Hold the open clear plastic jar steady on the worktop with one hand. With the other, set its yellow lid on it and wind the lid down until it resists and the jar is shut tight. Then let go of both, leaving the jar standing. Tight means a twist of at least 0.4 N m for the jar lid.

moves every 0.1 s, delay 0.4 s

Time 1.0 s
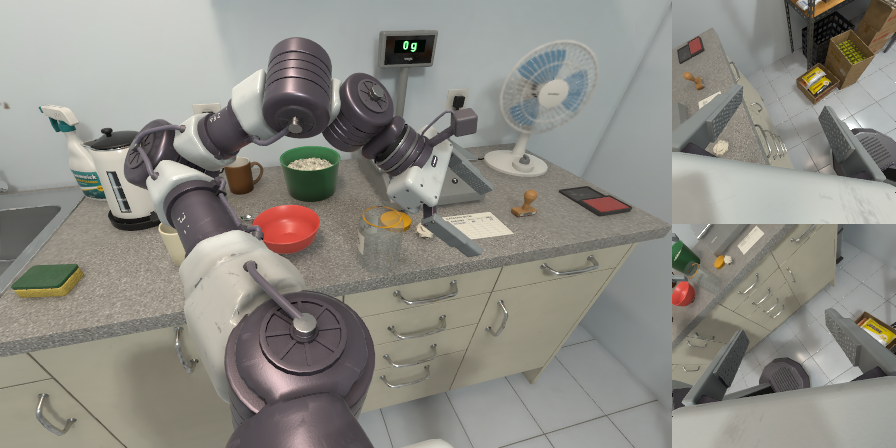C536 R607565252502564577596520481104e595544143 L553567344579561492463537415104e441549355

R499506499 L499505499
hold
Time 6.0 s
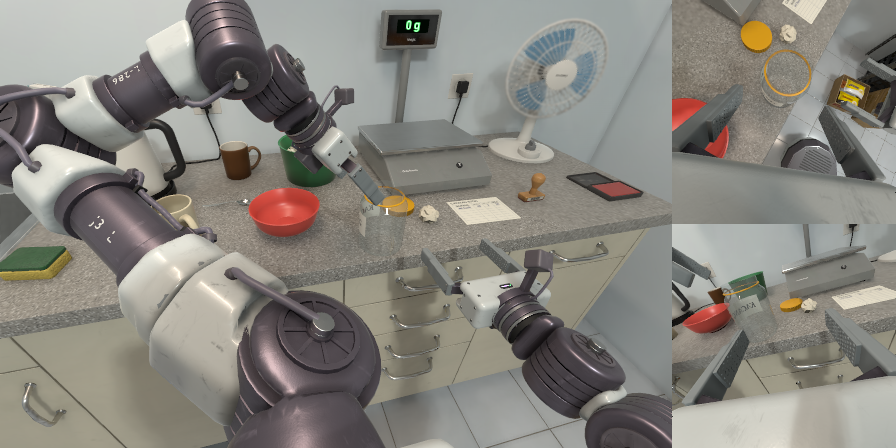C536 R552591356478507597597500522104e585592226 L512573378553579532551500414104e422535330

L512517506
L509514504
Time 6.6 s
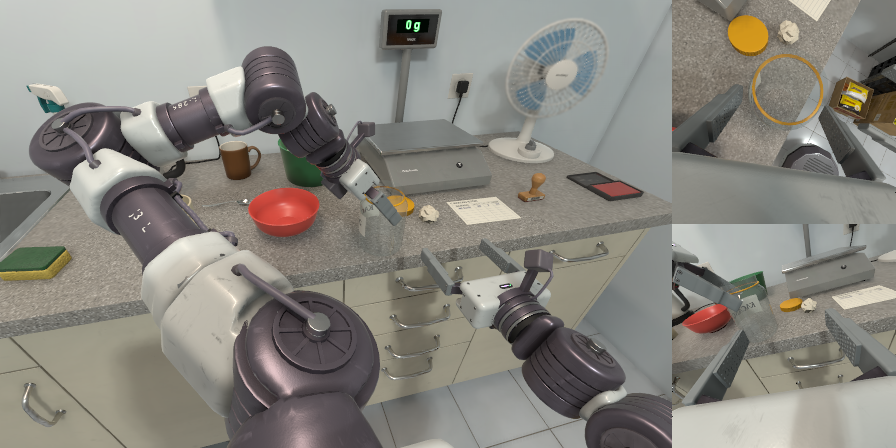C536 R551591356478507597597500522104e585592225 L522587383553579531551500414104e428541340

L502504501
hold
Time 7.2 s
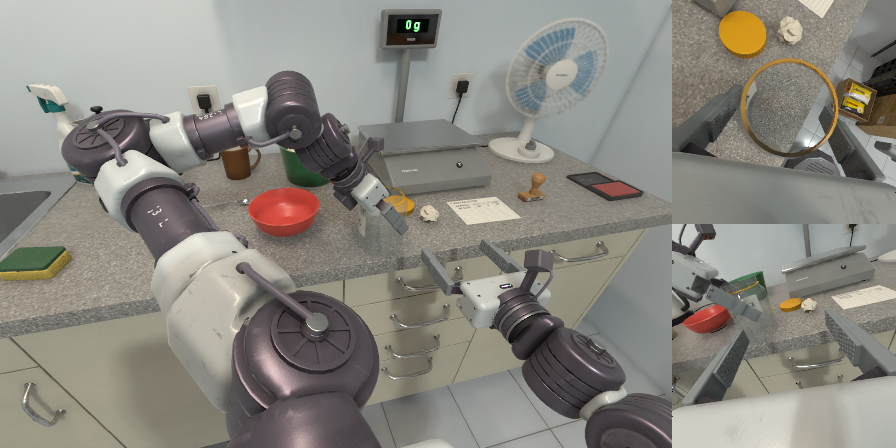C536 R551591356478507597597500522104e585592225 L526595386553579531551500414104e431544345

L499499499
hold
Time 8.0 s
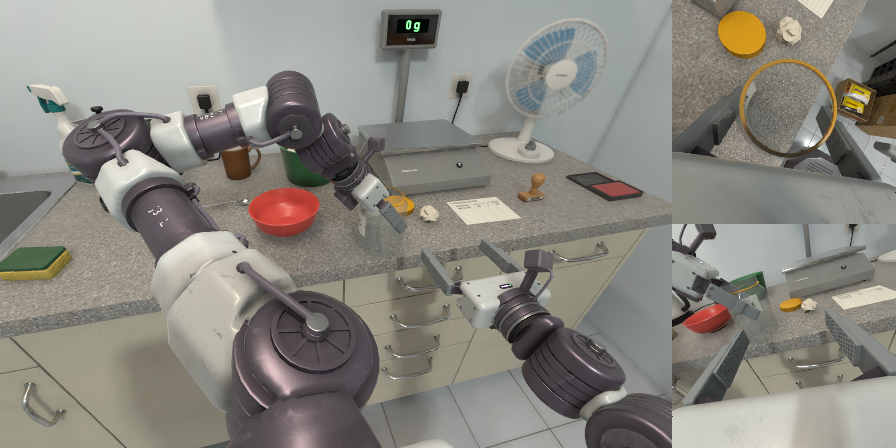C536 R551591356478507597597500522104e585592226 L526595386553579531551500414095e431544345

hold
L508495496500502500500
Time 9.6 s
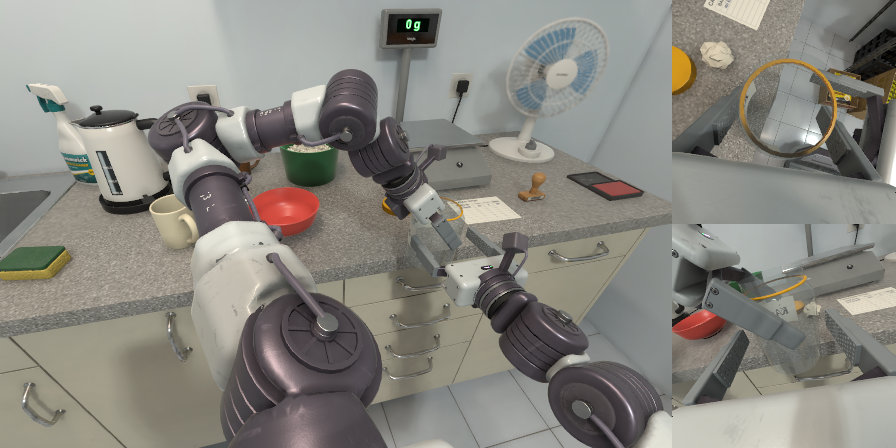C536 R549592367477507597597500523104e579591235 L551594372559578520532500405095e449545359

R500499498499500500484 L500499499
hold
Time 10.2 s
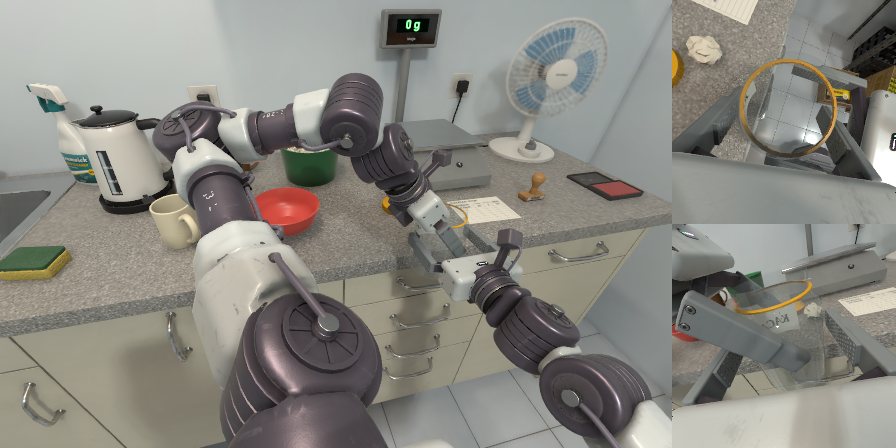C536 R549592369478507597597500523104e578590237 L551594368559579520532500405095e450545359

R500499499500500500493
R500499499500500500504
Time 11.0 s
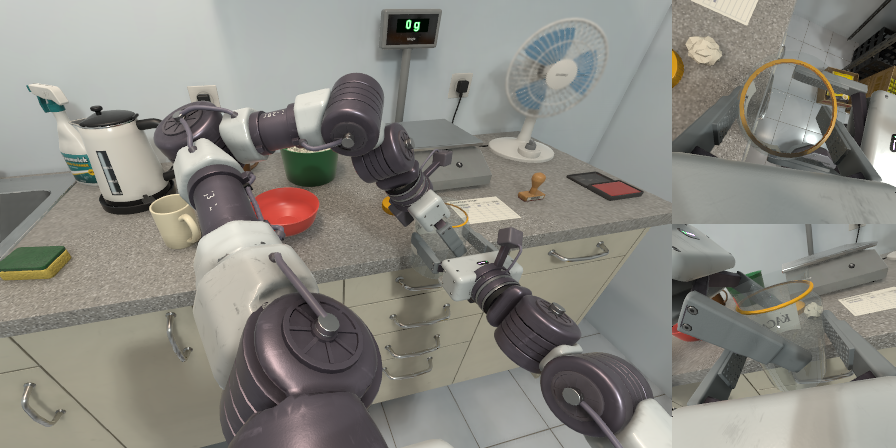C536 R548592369477507597597500523093e578590237 L552594369559579519532500405095e451545359

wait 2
L497496497
L494491496
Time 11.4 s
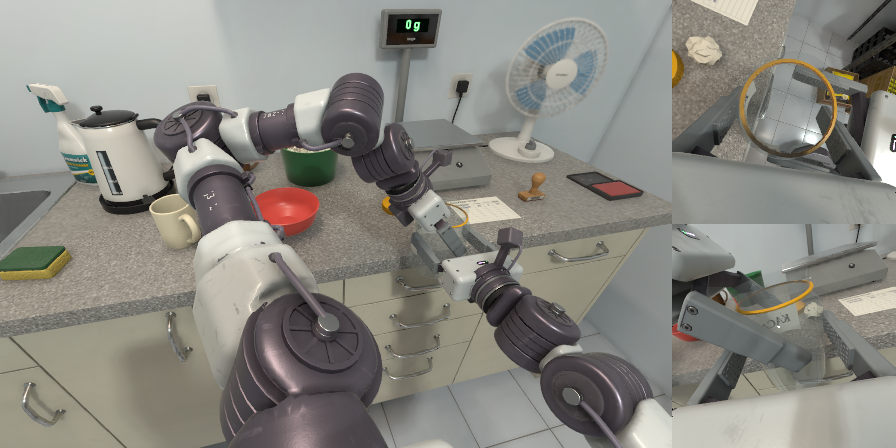C536 R548592369477507597597500523093e578590237 L552594369559579519532500405095e451545359

L488484495
L483477493e484485487
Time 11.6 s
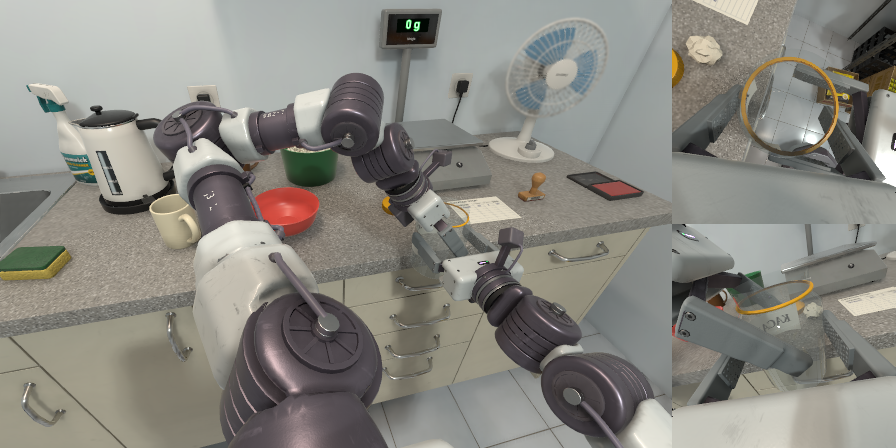C536 R549592369477507597597500523093e578590237 L551594369559579519532500405104e450545359

L477468491e478477480
L471461489e472471471
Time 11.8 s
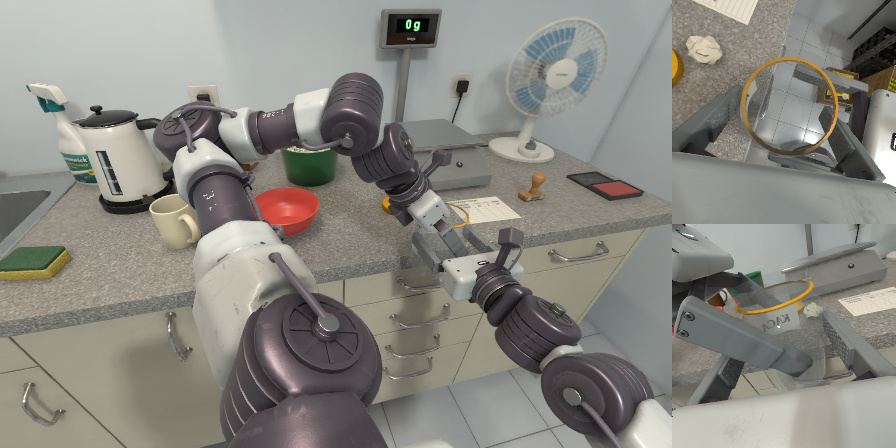C536 R549592369477507597597500523093e577590237 L551594368559579519532500405104e450545359

L471458496498495501500e478469472
L476459508493486503500e492458475
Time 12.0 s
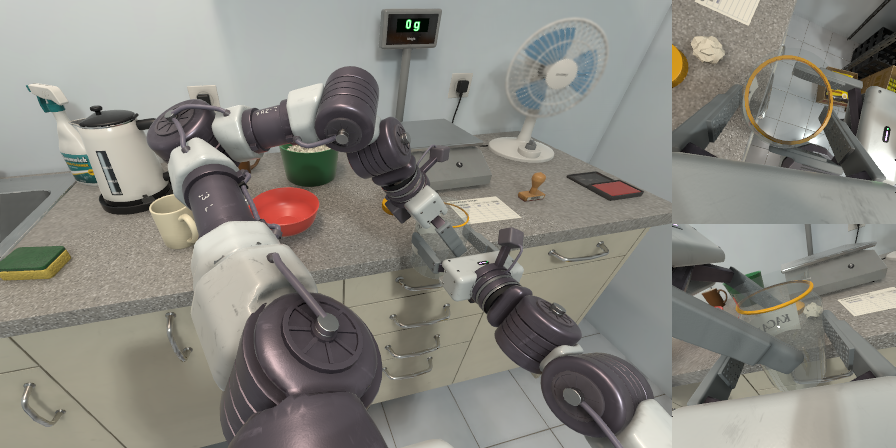C536 R549592369477507597597500523093e577590237 L549591368559579519532500405104e448544358

L484464520489478505500e509449480
L492471528488473506500e523451488
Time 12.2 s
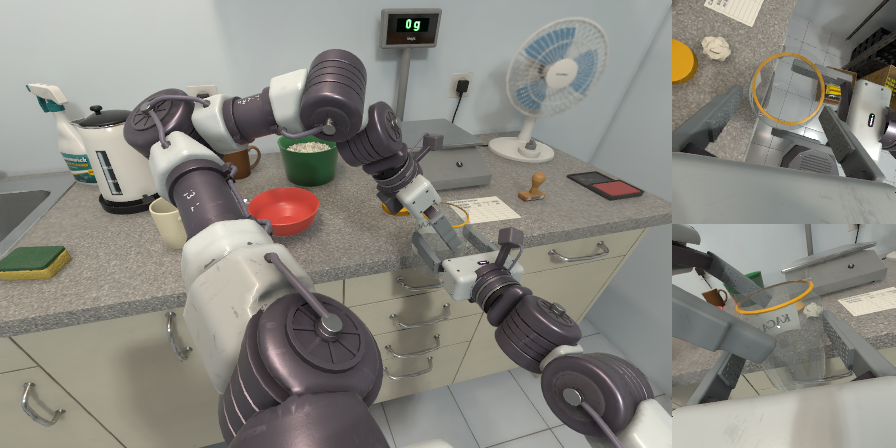C536 R549592369477507597597500523093e577590237 L544585366559579520532500405104e443539353

L496479532487470505500e532459496
L498487532487469505500
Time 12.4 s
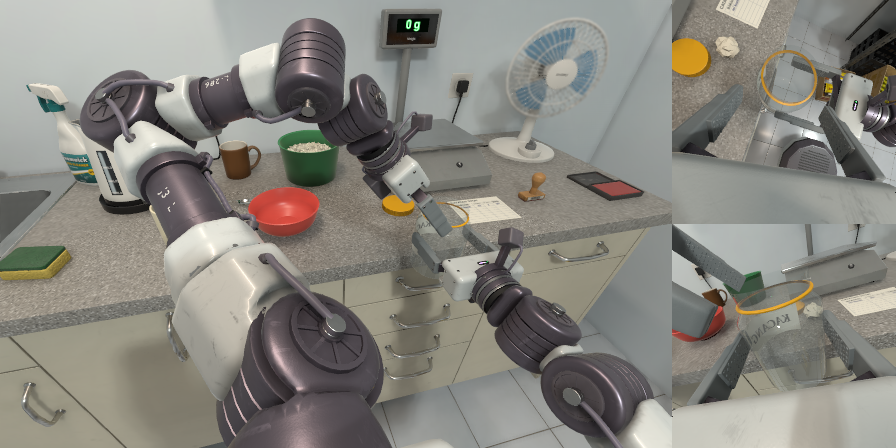C536 R549592369477507597597500523093e578590237 L538576365558579521535499406104e438532347

L499495532488469504494
L501502532488469503500e541475503
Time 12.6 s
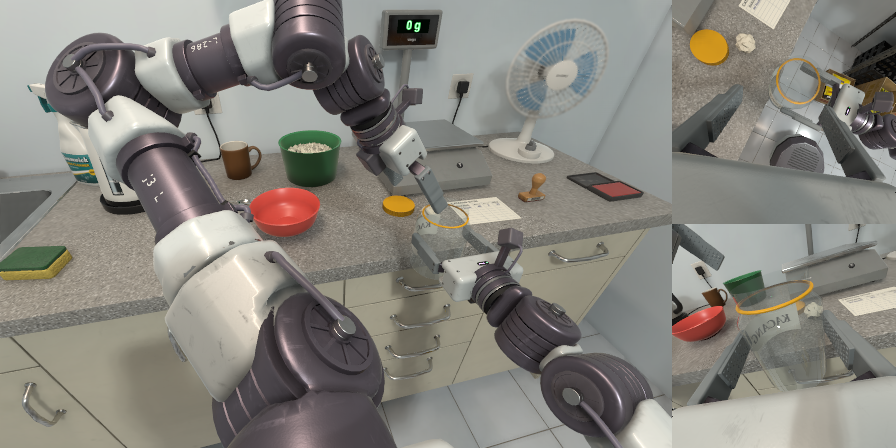C536 R549592369477507597597500523093e578590237 L535569369551583523549493413104e439522342

L503509531487470503500e544481506
L504514531486470503500
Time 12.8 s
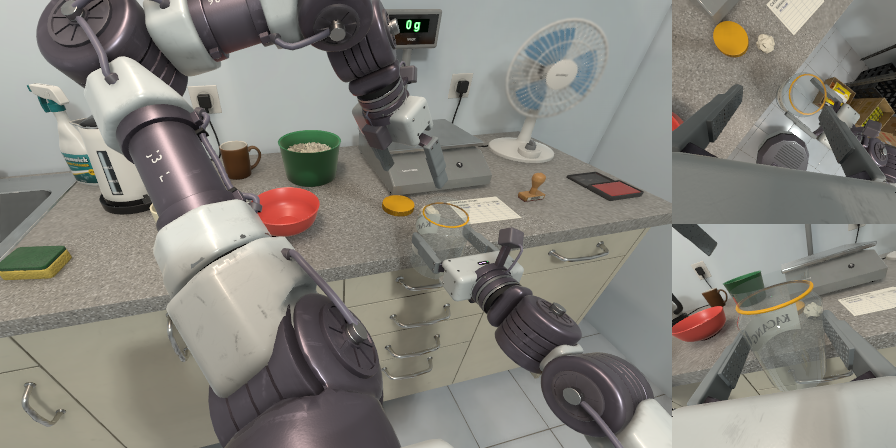C536 R549592369477507597597500523093e577590237 L534564376543587525567488427104e446512341

L505520530487470503500
L505524529488469504500
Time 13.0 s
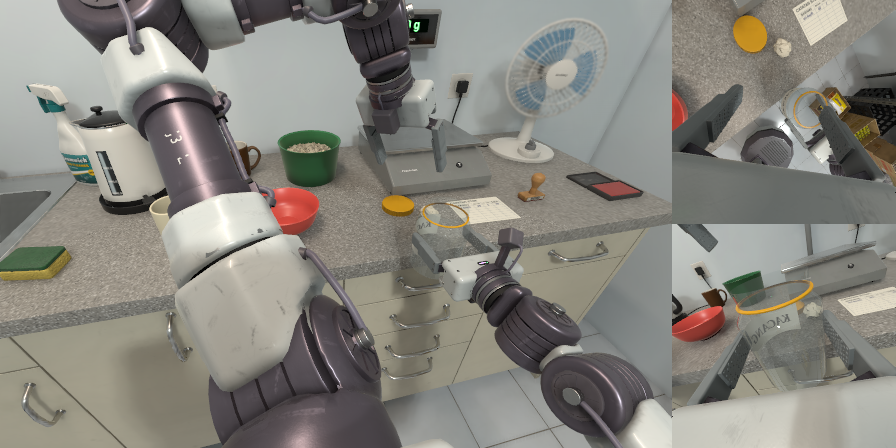C536 R549592369477507597597500523093e577590237 L533563383534591525582484445104e454506342

L505525528489468504500e554505515
L505525527490468503500e554509514
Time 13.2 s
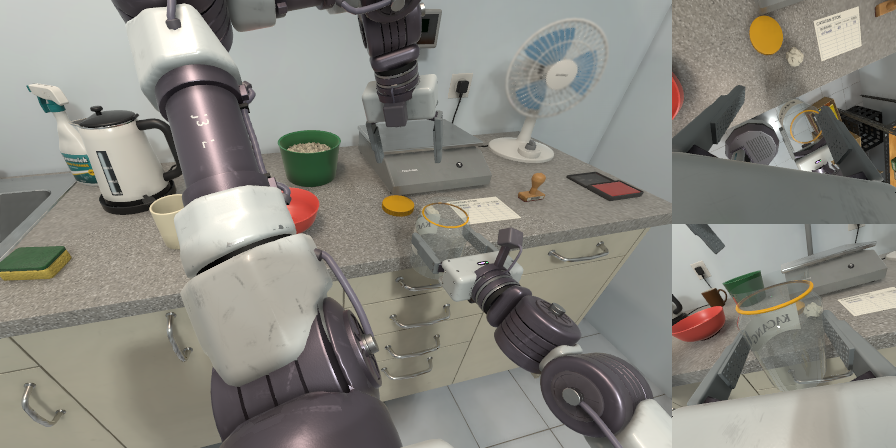C536 R549592369477507597597500523093e578590237 L534565390526594522593482467098e463501342

L504524526491469503500
L503525525492468503500
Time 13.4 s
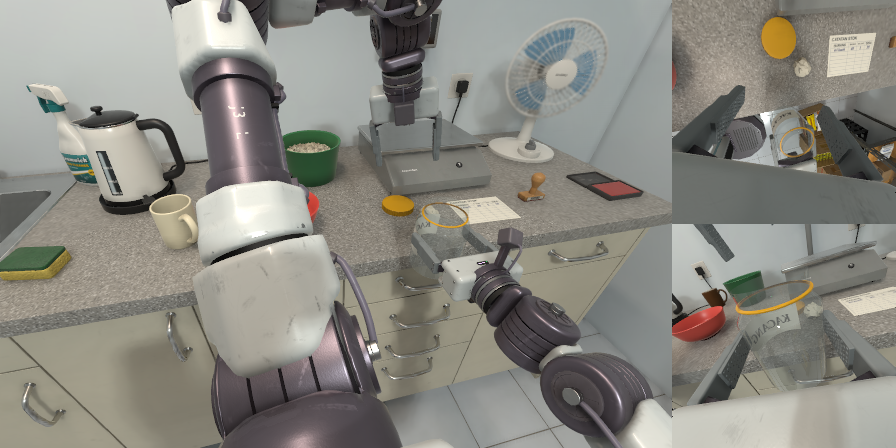C536 R549592369477507597597500523093e577590237 L535569397519597517598482490098e473501346

L503524523494469504500
L502521520496473503500
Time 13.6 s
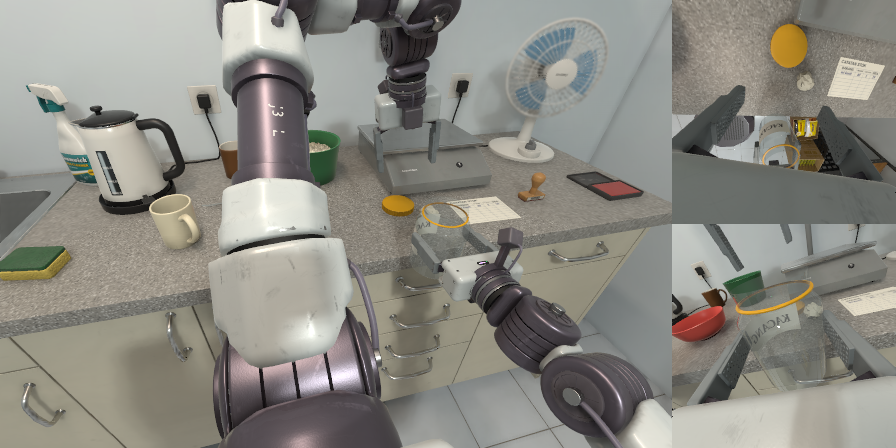C536 R549592369477507597597500523093e577590236 L537575403512598512598486515098e484502349

L502516515498478503500
L500512511498483502500
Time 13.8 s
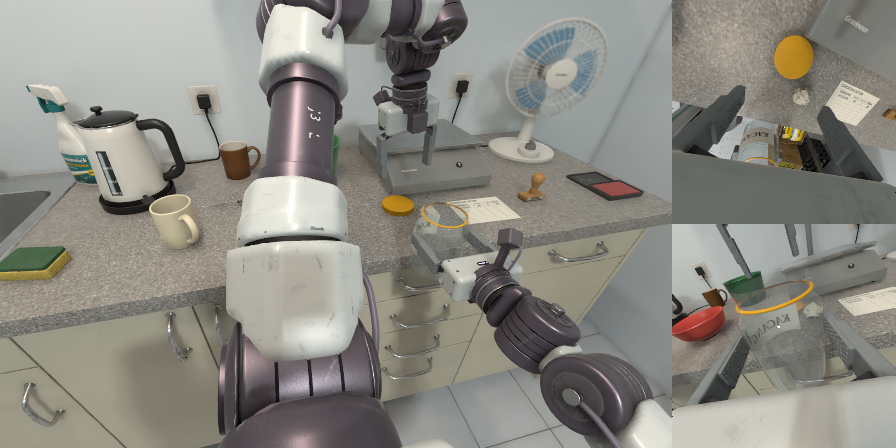C536 R548592369477507597597500523093e577590237 L538580409508599507592490539098e495505352

L500507506499490501500
L499504502500495500500
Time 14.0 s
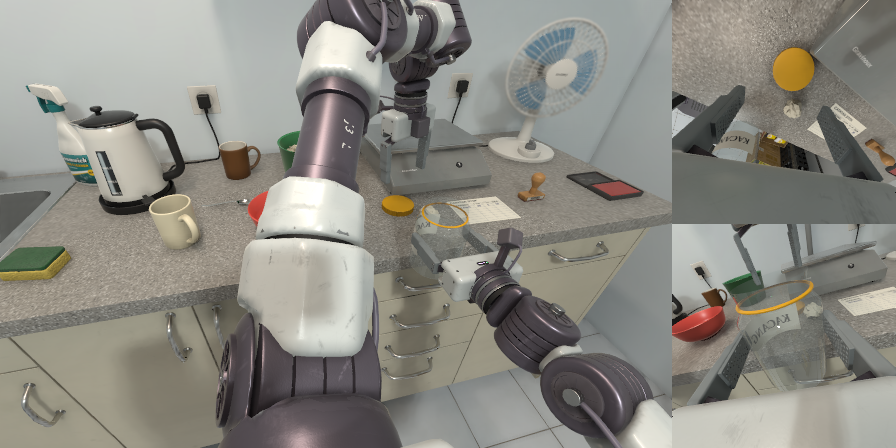C536 R548592369477507597597500523093e577590236 L538585414503600503580495559098e506511355

L498501500500497500500
hold
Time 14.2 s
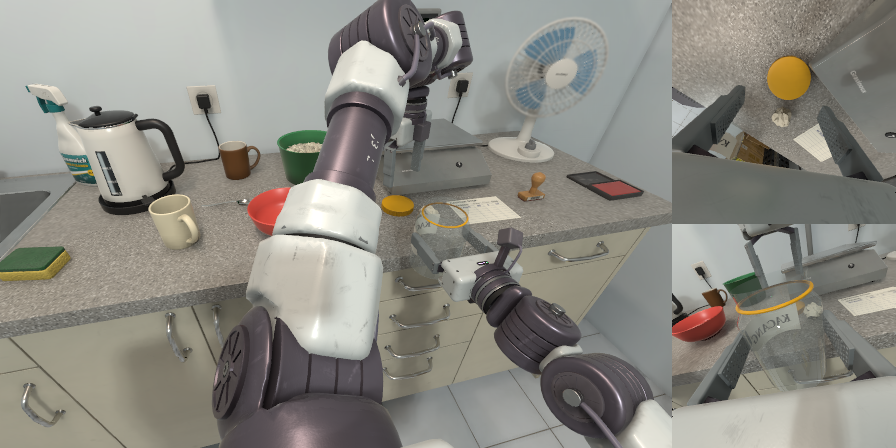C536 R548592368477507597597500523093e577590236 L539589418501600501569499572098e514517356

L499499498
hold
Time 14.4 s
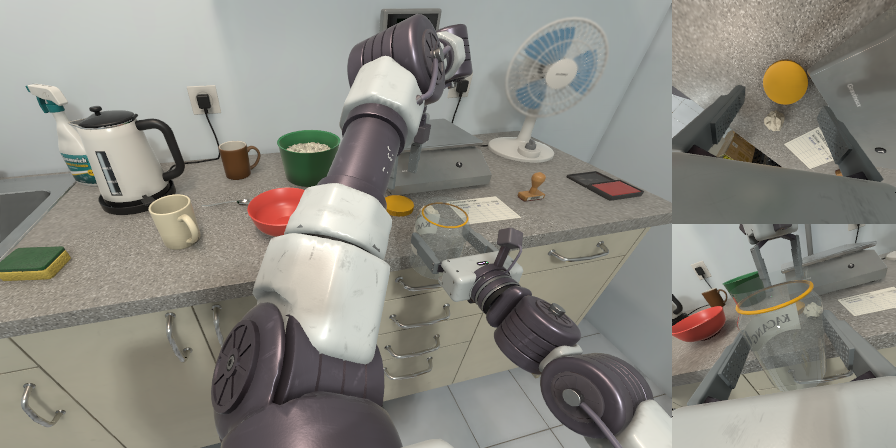C536 R548592368477507597597500523093e577590236 L539591420499600500563500578098e518521357

hold
hold
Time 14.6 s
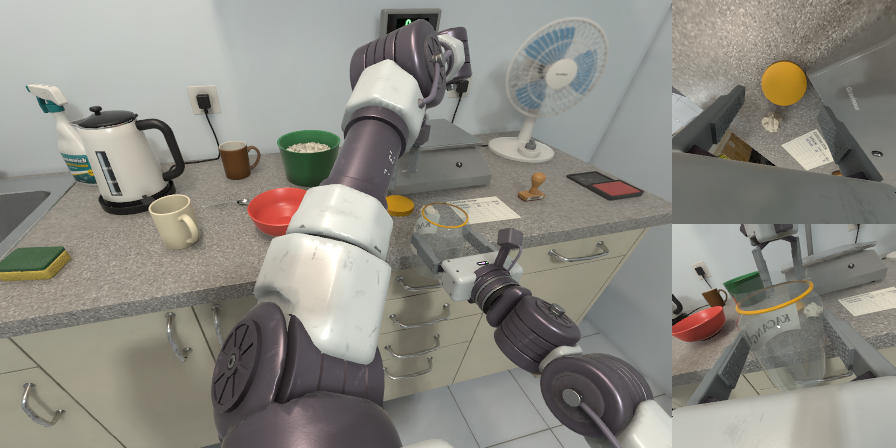C536 R548592368477507597597500523093e577590236 L539592420500600500561501580098e519522357

hold
hold
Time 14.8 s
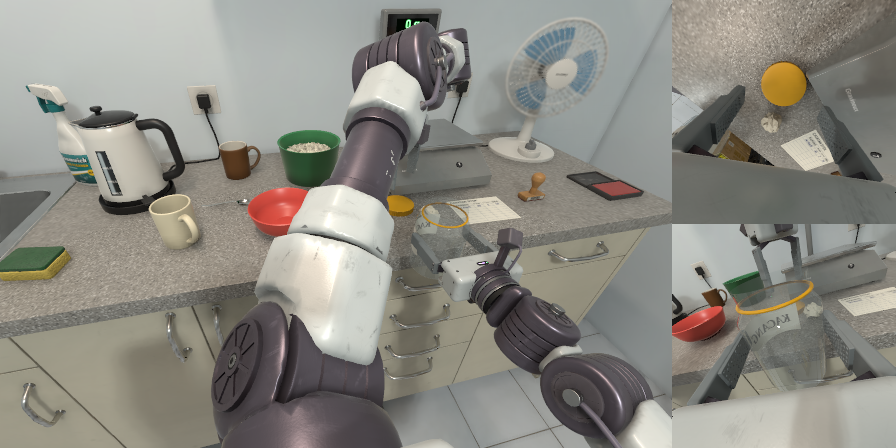C536 R548592368477507597597500523093e577590236 L539592421499600500560501580098e519522357

L498500497
hold
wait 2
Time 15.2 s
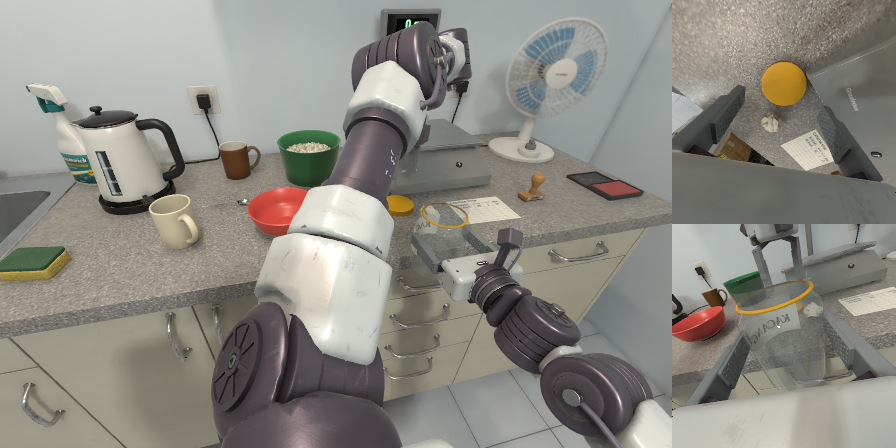C536 R548592369477507597597500523093e577590236 L539592421499600500560501580098e519522357

L499501498500505500500
L499503498500510500500
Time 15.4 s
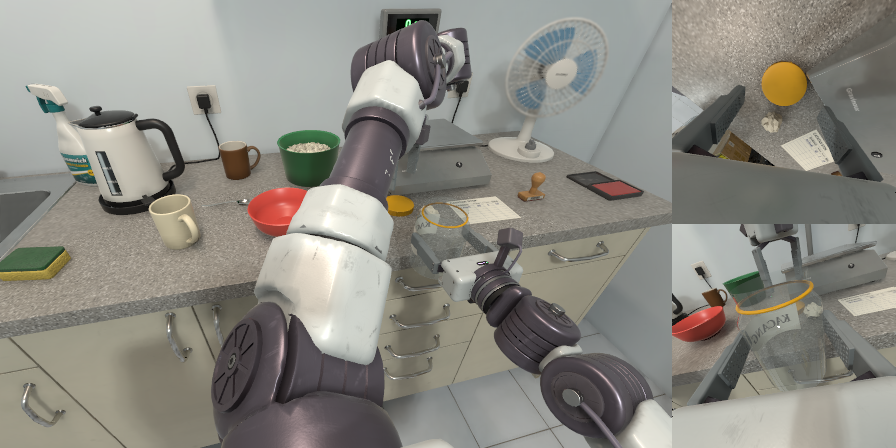C536 R548592369477507597597500523093e577590236 L539592420499600500560501580098e519522357

L499506498500514499500
L499507497500517499500
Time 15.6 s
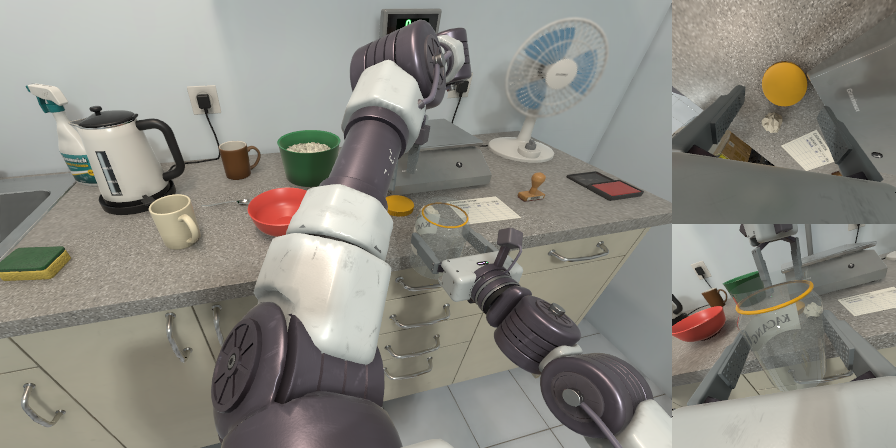C536 R548592369477507597597500523093e577590236 L539592420499600500560501580098e519521357

L499508497501518500500
L499509498501518500500
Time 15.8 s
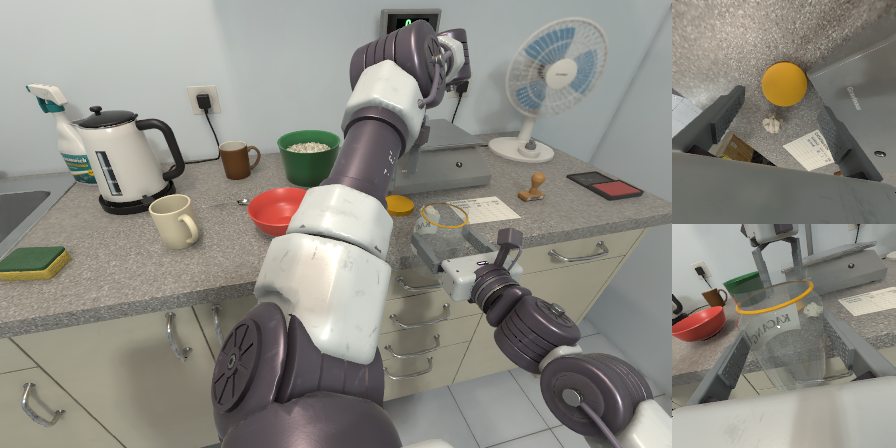C536 R548592369477507597597500523093e577590236 L539592420499600500564501577098e518521357

L499510498500518499500
L499513498500517499500
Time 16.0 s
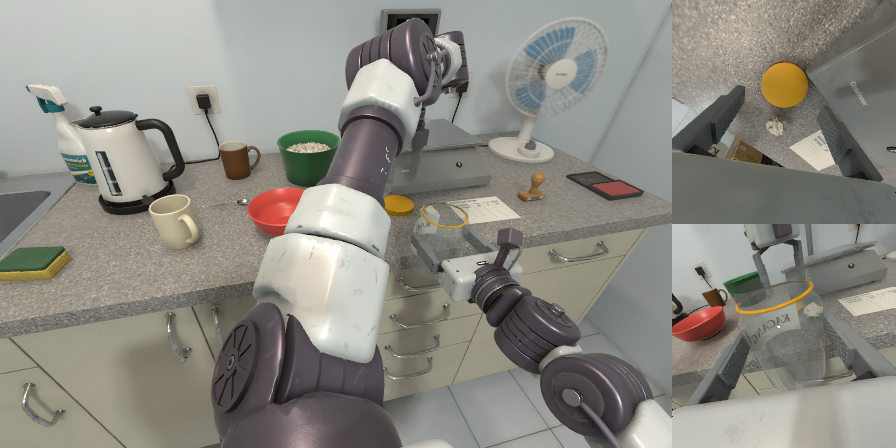C536 R548592369477507597597500523093e577590236 L539594420500600500572500569098e517521358

L499519498500511500500
L499523498500505500500
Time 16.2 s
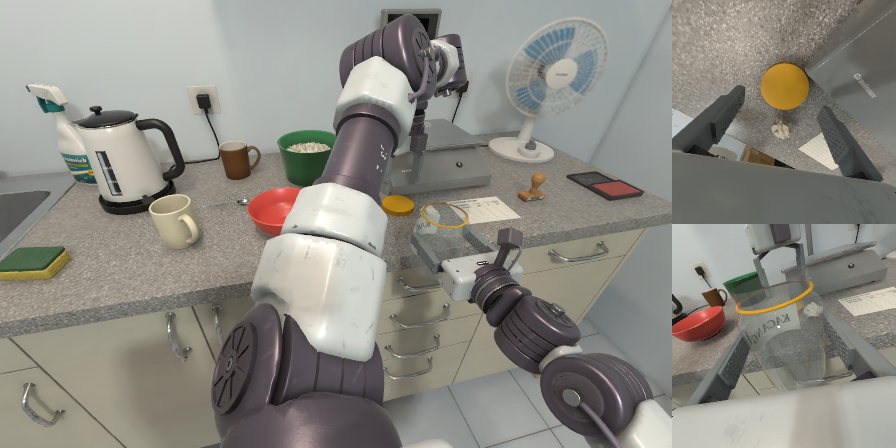C536 R548592369477507597597500523093e577590236 L539596420500600500581500559098e515520358

L499520498
L499515498
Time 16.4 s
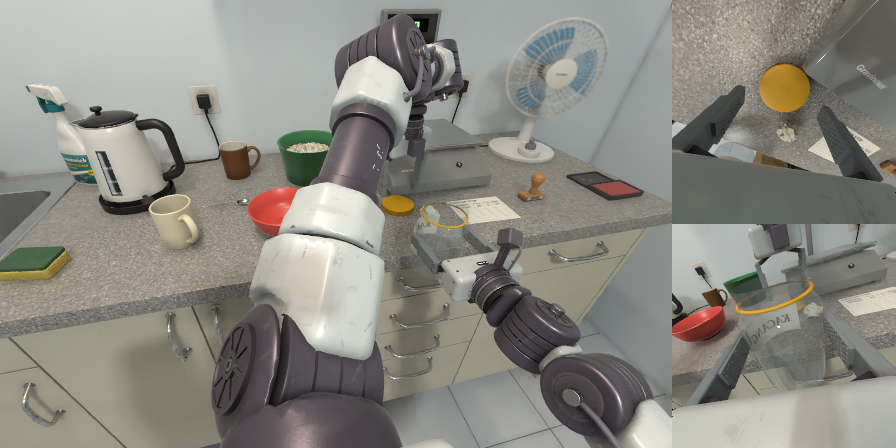C536 R548592369477507597597500523093e577590236 L539599420500600500588500547098e514520358

L499510498
L499508498
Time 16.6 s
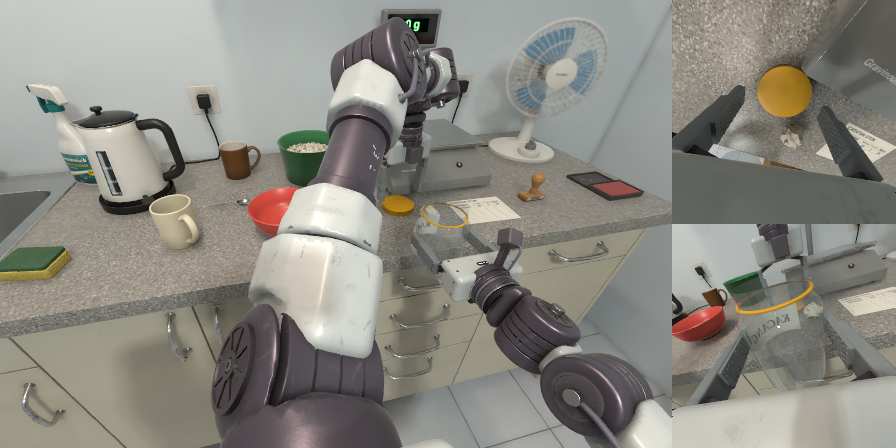C536 R548592369477507597597500523093e577590236 L539603420500600500591500541098e513521359

hold
hold
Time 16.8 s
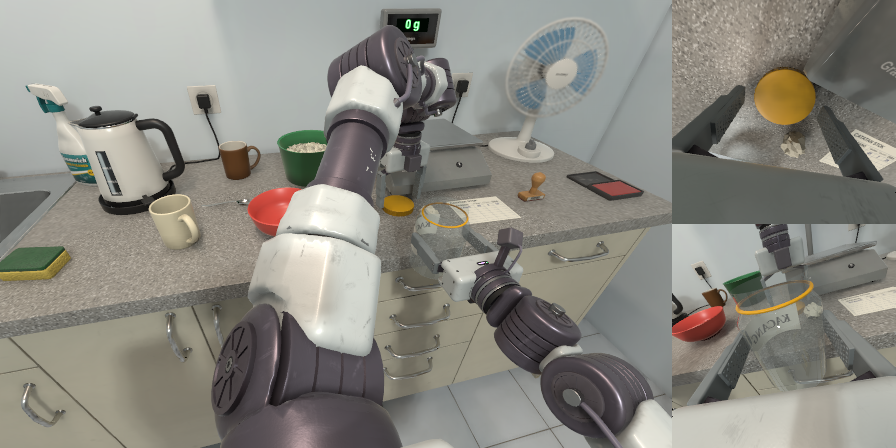C536 R548592368477507597597500523093e577590236 L539608420500600500591500540098e512523360

hold
L499499498501500500475
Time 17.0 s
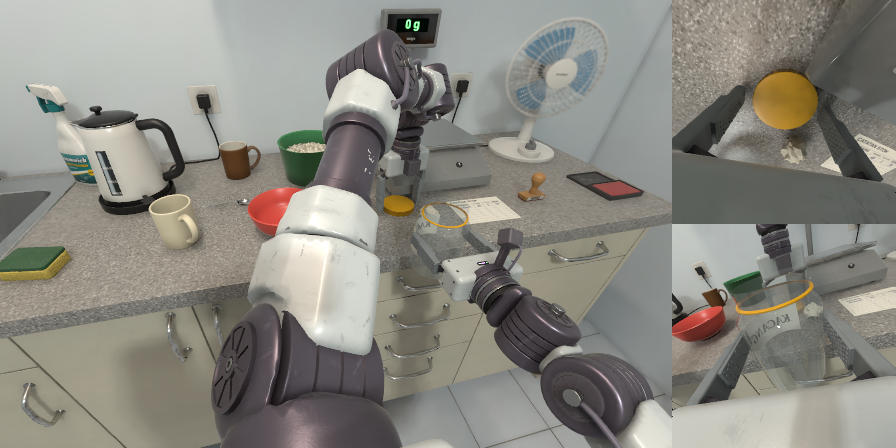C536 R548592368477507597597500523093e577590236 L539610420500600500591500541098e511524361

hold
hold
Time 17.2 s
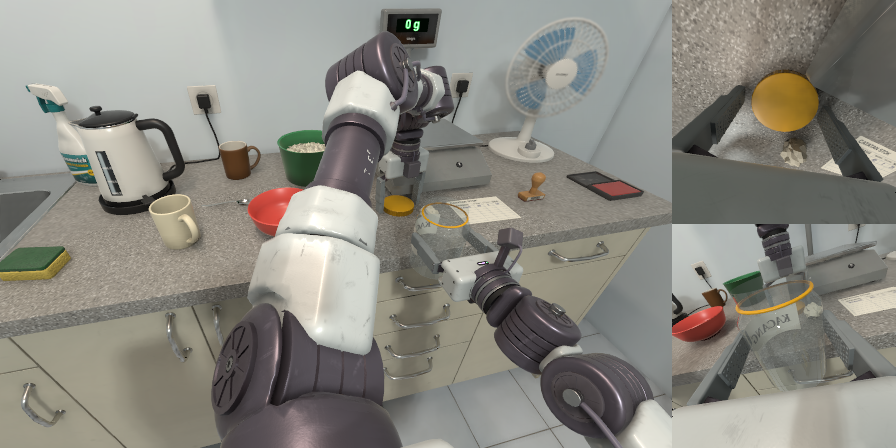C536 R548592368477507597597500523093e577590236 L539611420500600500591500541098e511525361

hold
hold
hold
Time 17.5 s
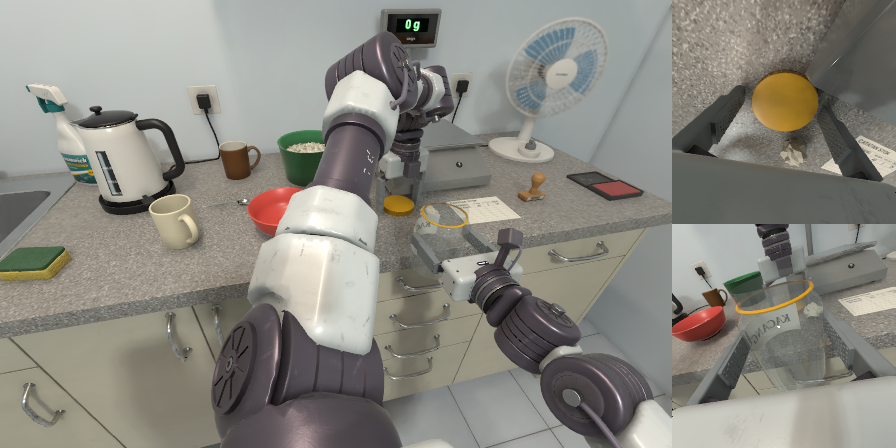C536 R548592369477507597597500523093e577590236 L539611420500600500591500541097e511525361

hold
hold
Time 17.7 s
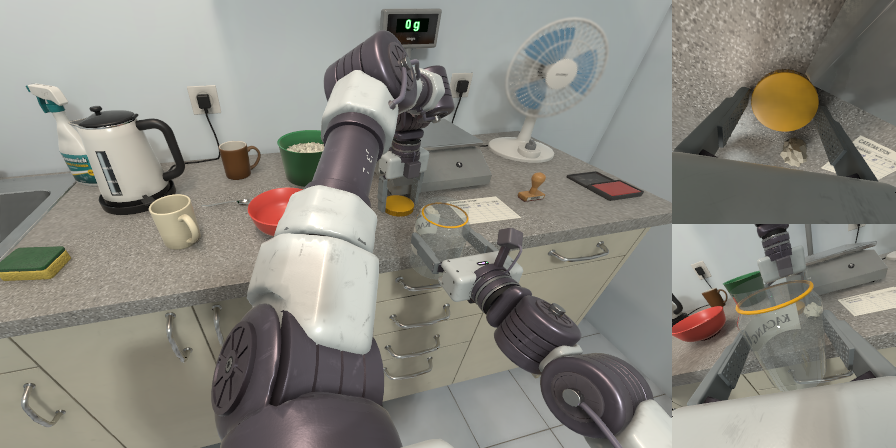C536 R548592369477507597597500523093e577590236 L539611420500600500591500541083e510525361

hold
hold
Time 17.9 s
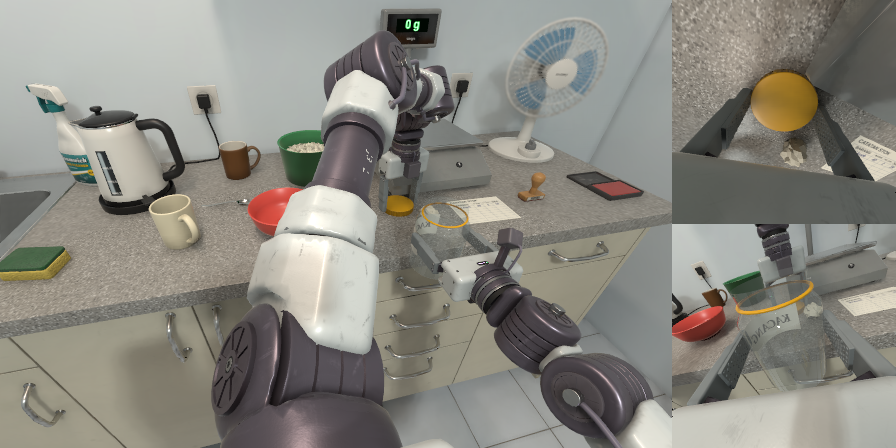C536 R548592369477507597597500523093e577590236 L539611420500600500591500541081e510525361

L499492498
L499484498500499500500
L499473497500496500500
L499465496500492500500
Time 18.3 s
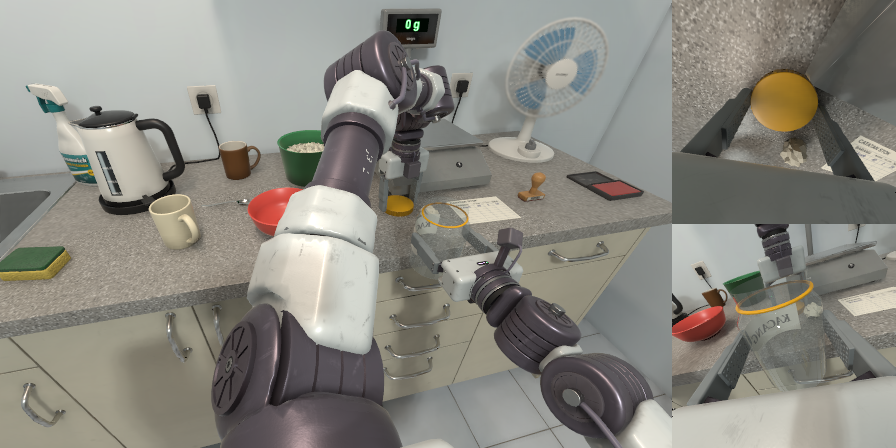C536 R548592369477507597597500523093e577590236 L539611420500600500591500541081e510525361

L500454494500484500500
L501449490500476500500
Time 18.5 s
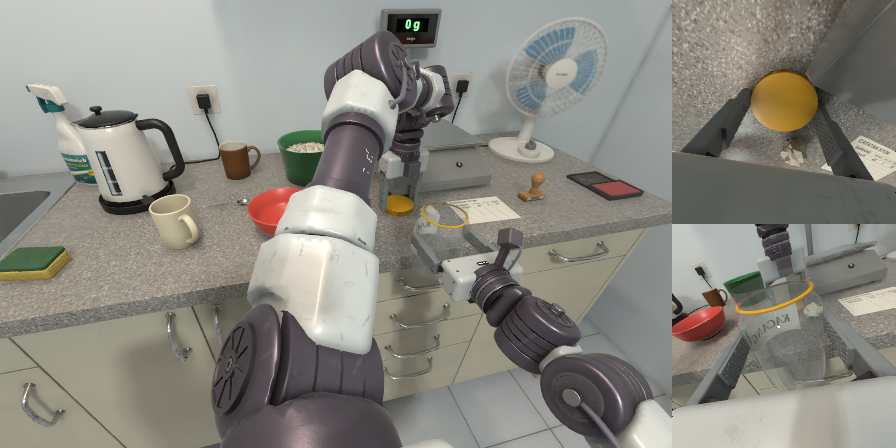C536 R548592368477507597597500523093e577590236 L539610420500600500591500541081e511524361

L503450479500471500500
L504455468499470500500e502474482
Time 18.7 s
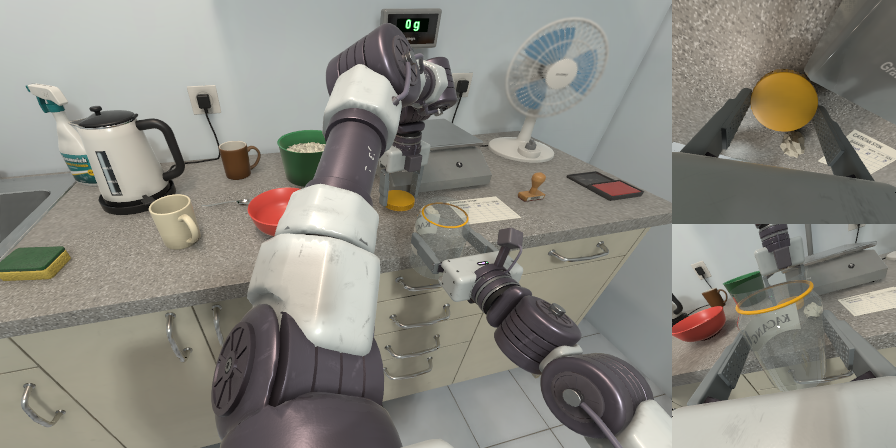C536 R548592368477507597597500523093e577590236 L539605420500600500590500543081e511522360

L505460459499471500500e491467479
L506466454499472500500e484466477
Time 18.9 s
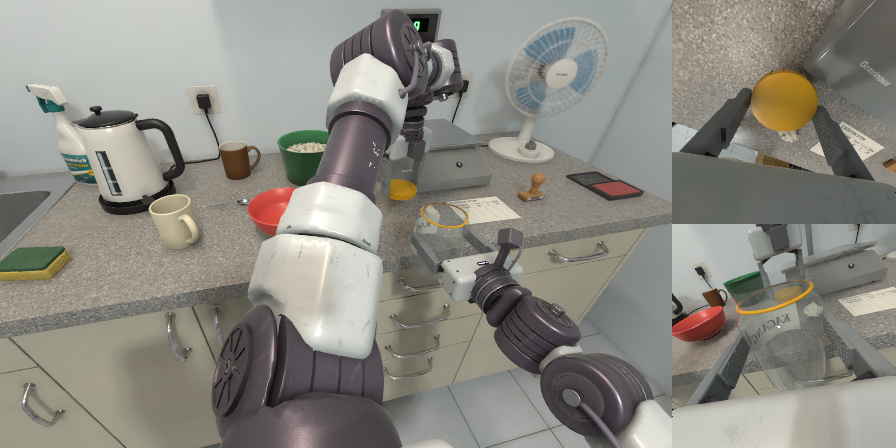C536 R548592368477507597597500523093e577590236 L539596419500600500585500552082e513518357

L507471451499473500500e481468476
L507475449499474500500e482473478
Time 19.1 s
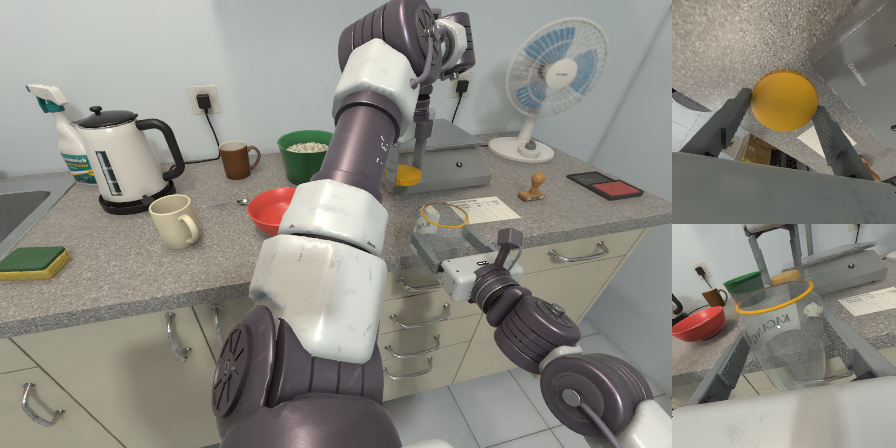C536 R548592369477507597597500523093e577590236 L540585416500600501573499569082e515513354

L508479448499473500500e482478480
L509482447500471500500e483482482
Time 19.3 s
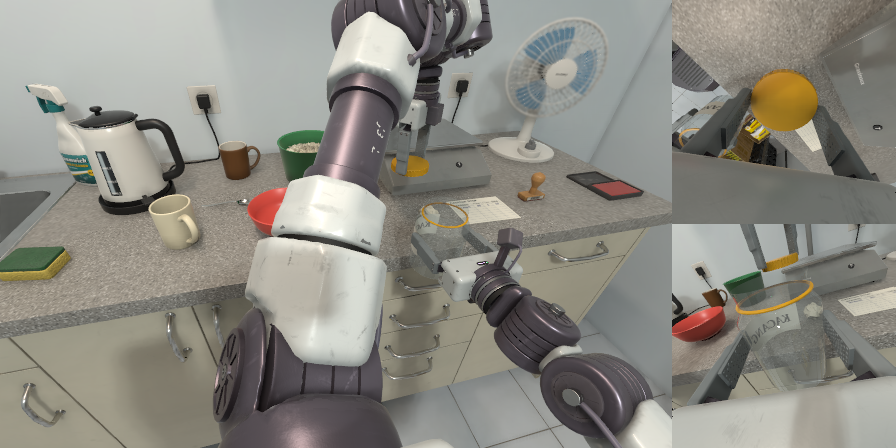C536 R548592369477507597597500523093e577590236 L541576408500600501556499583082e512506349

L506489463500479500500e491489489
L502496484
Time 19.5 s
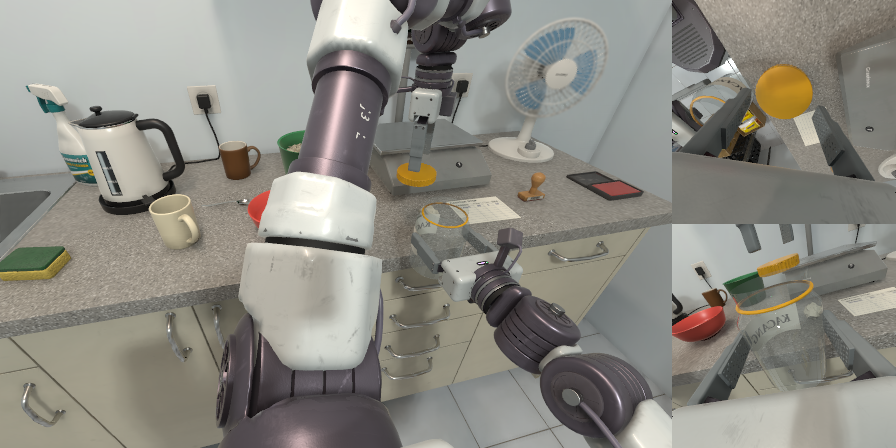C536 R548592369477507597597500523093e577590237 L543570398500600501538499592081e507498344

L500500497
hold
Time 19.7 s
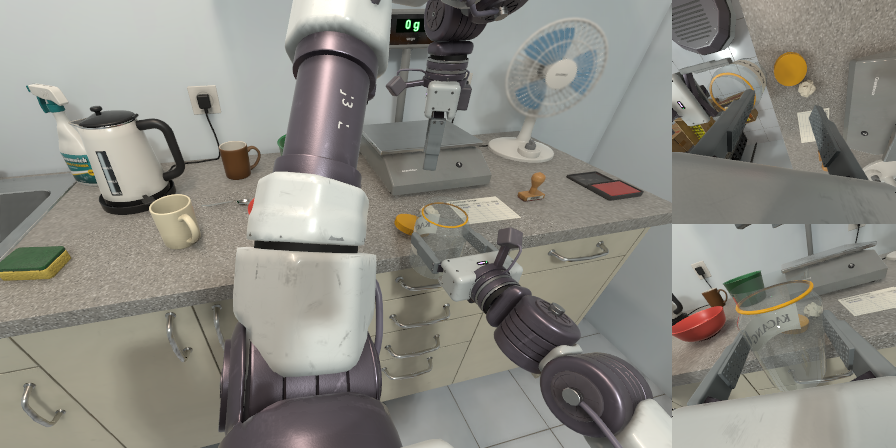C536 R548592369477507597597500523093e577590237 L545565388500600501520499598073e502493340

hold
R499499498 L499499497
